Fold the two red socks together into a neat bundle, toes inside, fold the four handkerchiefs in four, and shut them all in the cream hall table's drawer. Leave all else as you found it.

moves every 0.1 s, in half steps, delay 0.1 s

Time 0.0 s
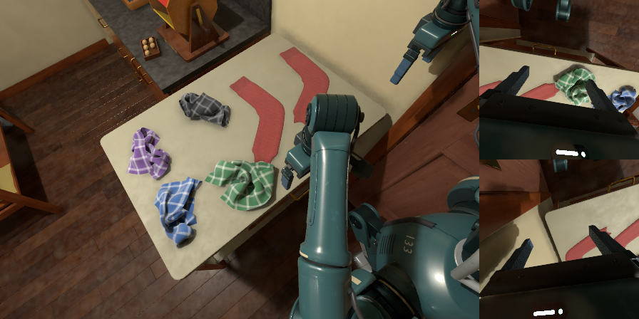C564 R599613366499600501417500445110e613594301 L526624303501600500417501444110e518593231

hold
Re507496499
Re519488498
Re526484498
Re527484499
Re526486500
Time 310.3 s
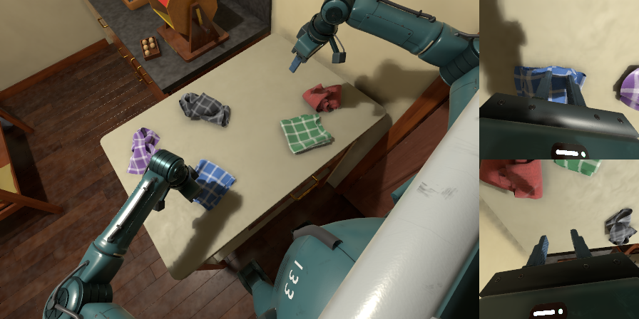C564 R532626393476594525428500431045e609590345 L446666305500600500427499569029e413613236

L488504471499504498500
L486502465499506498500
L486502465500506500500
L483502465500506500500
L483502465
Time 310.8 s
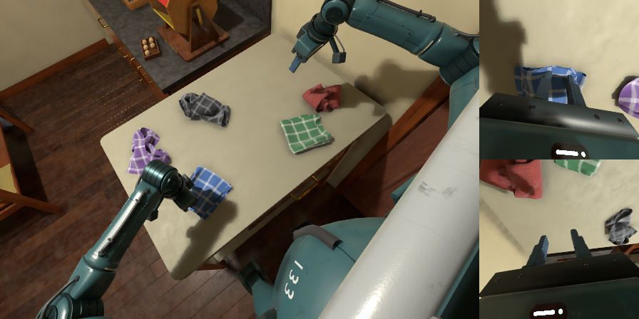C564 R532626393476594525428500431045e609590345 L443666298500600501430500571029e411612229

L486502465497506500500
L487502464498506501500
L489504463500506500500
L489502463500506500500
L489502463499508498500
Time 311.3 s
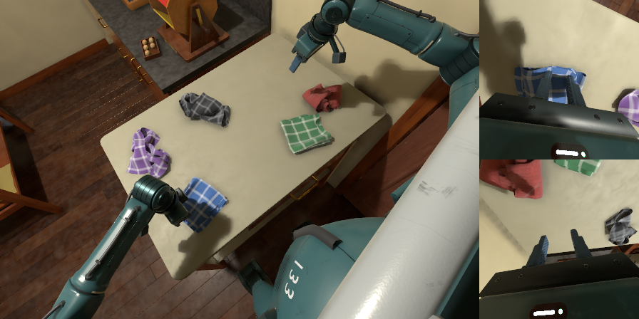C564 R532626393476594525428500431045e609590345 L439666288500600501434500575029e408611219

L489502463498508501500
L489502463498506501500
L490502465500506500500
L490502465499508498500
L489502463499508498500
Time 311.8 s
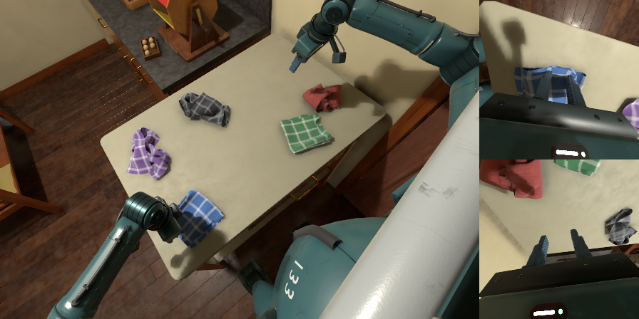C564 R532626393476594525428500431045e609590345 L437666279500600500438500579029e407608208

L487502464500506500500
L489502470500506500500
L494502482
hold
hold
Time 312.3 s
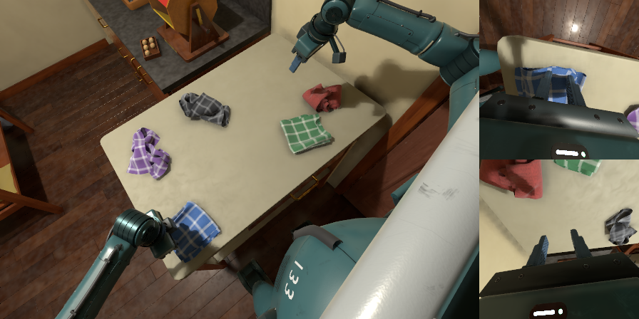C564 R532626393476594525428500431045e609590345 L434666271501600500443500582029e407605199

L500474503498502501503
L497446510498504504500
L489442529500512503500
L481456548500520500500
L475466555500524500500
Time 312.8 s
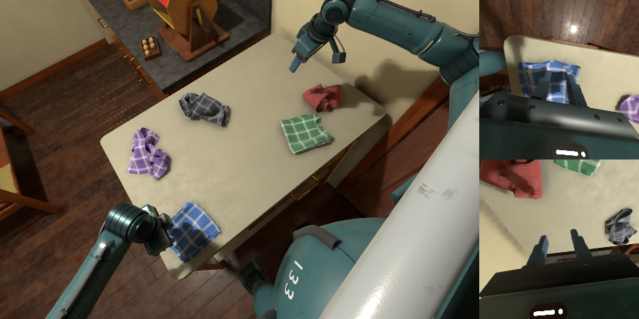C564 R532626393476594525428500431045e609590345 L433658273499600500447500585032e406603202

L476470557500524500500
L474480561500524500500
L474494564498524501503
L472500565498524501500
L472500565500524500500
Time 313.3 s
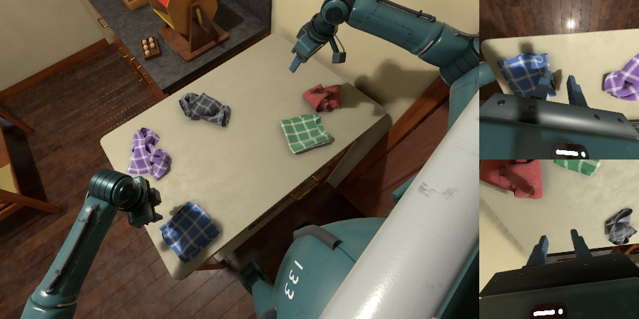C564 R532626393476594525428500431045e609590345 L426652289500600499467500594035e406603216

L471500563501524502500
L471502563501524502500
L474508564501522502500e512490551
L475516562501520502500e515494552
L475526560501518502500
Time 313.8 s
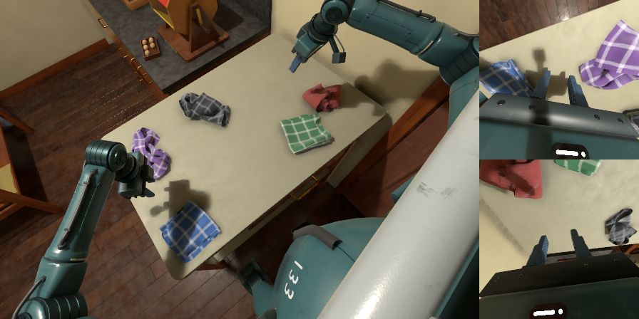C564 R532626393476594525428500431045e609590345 L418652307500600499489501599035e409603232

L479532552500514500500
L488522530500508500500
L495510509
hold
hold
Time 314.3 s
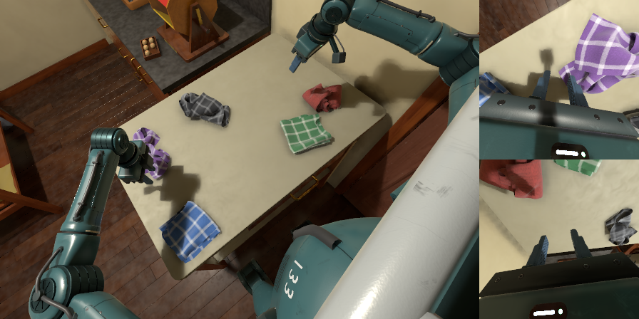C564 R532626393476594525428500431045e609590345 L414658317500600499500501600035e413604242

L500512500503500500500
L498526501
L498532501
L500528503503500500500
L500518503
